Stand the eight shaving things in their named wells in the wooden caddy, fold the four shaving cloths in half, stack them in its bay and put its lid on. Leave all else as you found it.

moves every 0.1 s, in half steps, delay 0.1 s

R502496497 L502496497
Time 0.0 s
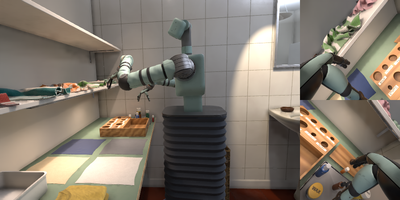C508 R484563661500600500402500519081t513490603i518589604m503590605e579530672 L438526577500600500598500481081t513510603i518411604m503410605e468516506

R500498500 L505498491
R497498505 L507500483
R495500513m500499500 L510504469500498500500
R490504522 L516508451
R485506531t500503501i500498501 L519512437500498500500e489502437
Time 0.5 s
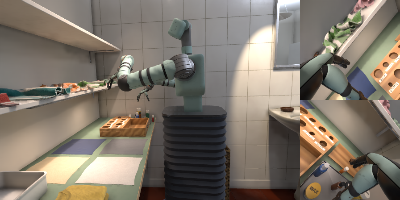C508 R483564664500600500402500519081t513490603i518589604m503589605e578530672 L440528573500600500598500482081t513510603i518411604m503410605e467517502

R482506536t500508502i500495501m500498500 L521514425500496500500e488484420
R481508538t500503501i500498501 L524516420e492484415
R481508538t500499500 L524518420499496497500e501496420
R482510540t500497499 L520526424498494499500e509512427
R479508541t500499500m500499500 L515534428498496499500e517526432
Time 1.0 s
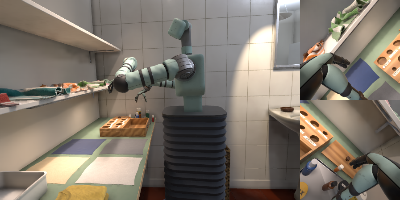C508 R477567675500600499402501519081t513493604i518587605m503587605e574532672 L446533553499600501599501485081t513510603i518411604m503410605e466516481

R480508539i500499500 L511544431e524540436
R481508538 L508548433499498497500e532548438
R481510538t500501500i500499500m500499500 L507550435498496499500e536548440
R481510538t500501500i500499500 L508550436e542546441
R486520533t500501500m500498500 L508552436500498500500e548546439
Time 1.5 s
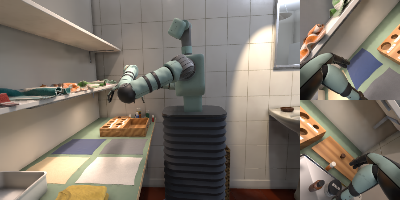C508 R471571686501600499402501519080t513493604i518585605m503586605e567533672 L448546534500600500599500488081t513510603i518411604m503410605e474527463

R487528527t500501500i500499500m500499500 L507550435500498500500e552540440
R490534522m500498500 L507550435500496500500
R494538515t500501500i500499500m500499500 L507550435
R497540510m500498500 L507548438
R496538507t500501500i500499500m500499500 L507544442498498499500
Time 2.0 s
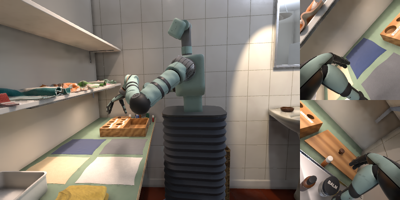C508 R468582693500600499402500519077t513495604i518584605m503584605e560539669 L450562515500600500599500490081t513510603i518411604m503410605e492538442

R496530507m500499500 L507538451
R497524505502500501500 L504530461500498500500
R501516503 L504520472
R502510501 L503512483
L503504490
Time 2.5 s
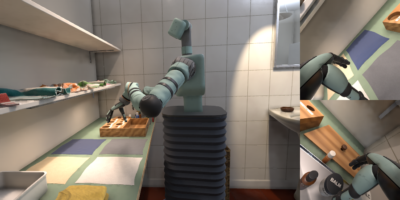C508 R467589695500600500402500519075t513495604i518583605m503583605e558541667 L451570506500600500600500491081t513510603i518411604m503410605e500538435

R500498500 L503500495
L501498498
hold
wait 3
R504494497 L504496497
hold
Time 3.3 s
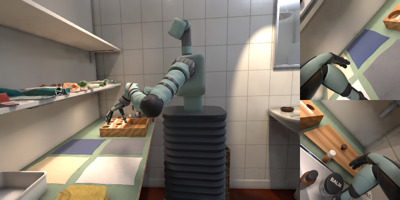C508 R466589695500600500402500519075t513495604i518583605m503583605e558542667 L451571506500600500600500491081t513510603i518411604m503410605e501538434

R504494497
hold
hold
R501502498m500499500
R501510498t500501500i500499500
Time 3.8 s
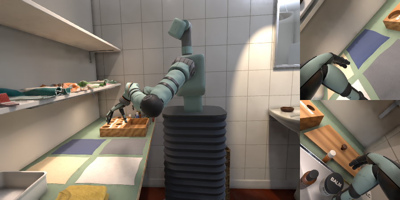C508 R467589695500600500402500519075t513495604i518583605m503583605e558542667 L451570506500600500600500491081t513510603i518411604m503410605e501538434

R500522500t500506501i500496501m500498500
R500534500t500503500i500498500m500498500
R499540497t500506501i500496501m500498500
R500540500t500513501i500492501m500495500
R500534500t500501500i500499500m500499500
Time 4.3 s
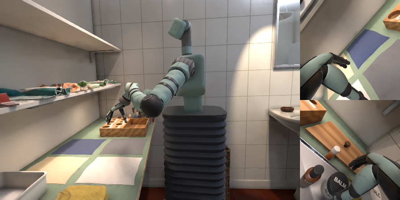C508 R467597695500600500402500519069t513500605i518580606m503581605e557545665 L451570506500600500600500491081t513510603i518411604m503410605e501538434

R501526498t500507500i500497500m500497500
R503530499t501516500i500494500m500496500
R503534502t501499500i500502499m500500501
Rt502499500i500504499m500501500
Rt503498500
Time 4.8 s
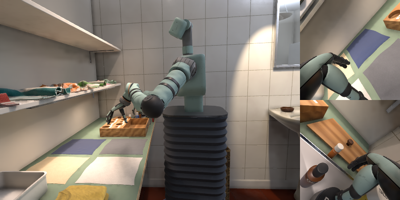C508 R466600695502600500402502519061t511501605i518573606m504577605e553545663 L452571504500600501600500491081t513510603i518411604m503410605e501538434

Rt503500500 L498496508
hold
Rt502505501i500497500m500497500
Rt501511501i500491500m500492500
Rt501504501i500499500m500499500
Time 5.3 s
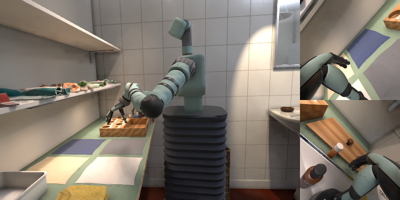C508 R465600695503600500402503519068t512498604i518578605m504578605e552545663 L451571505500600500600500491081t513510603i518411604m503410605e501538434

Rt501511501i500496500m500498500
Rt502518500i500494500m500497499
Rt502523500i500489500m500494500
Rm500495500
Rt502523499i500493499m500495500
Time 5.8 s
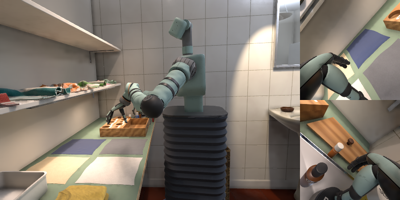C508 R466600695503600500402503519055t512502604i518567605m504571605e553545664 L452570505500600500600500491081t513510603i518411604m503410605e501538434

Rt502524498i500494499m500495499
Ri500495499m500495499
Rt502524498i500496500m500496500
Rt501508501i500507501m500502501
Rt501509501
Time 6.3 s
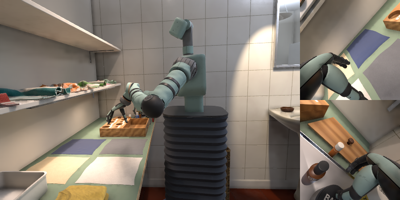C508 R467600695503600500402503519045t512504604i518559604m504565604e553545664 L452570504500600500600500491081t513510603i518411604m503410605e501538434

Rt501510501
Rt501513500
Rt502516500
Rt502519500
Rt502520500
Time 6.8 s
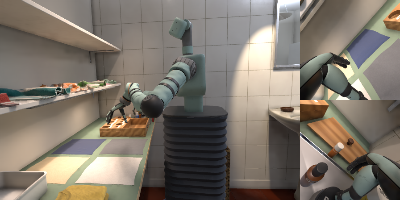C508 R466600695503600500402503519054t512501604i518567605m504568605e553545664 L452570505500600500600500491081t513510603i518411604m503410605e501538434

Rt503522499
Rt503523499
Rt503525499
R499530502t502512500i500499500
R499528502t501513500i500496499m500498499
